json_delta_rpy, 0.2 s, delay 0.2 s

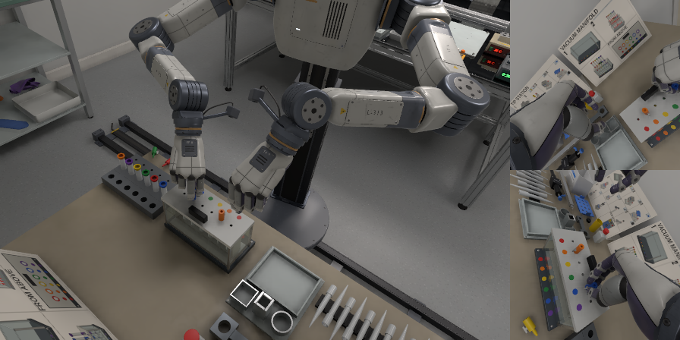R 602 -133 954, 5 -4 -100, 86 51 3, 5, tips 14 36 124, 23 53 125, 5 57 125, -10 43 56, -22 42 51. L 667 23 1062, 0 0 -100, -91 42 0, 13, tips 15 -27 124, 15 -67 126, 6 -43 74, -10 -40 66, -21 -39 59. Camera 1085 157 1593, -68 -20 -71, -37 92 9

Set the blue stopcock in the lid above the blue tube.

{"right": {"position": {"x": 0.9, "y": -1.9, "z": 7.4}, "grip": 0.15, "thumb": {"thumb_x": 0.0, "thumb_y": -2.3, "thumb_z": 0.0}, "index": {"index_x": 0.1, "index_y": 3.2, "index_z": 0.1}, "middle": {"middle_x": 0.0, "middle_y": 2.4, "middle_z": 0.1}}}
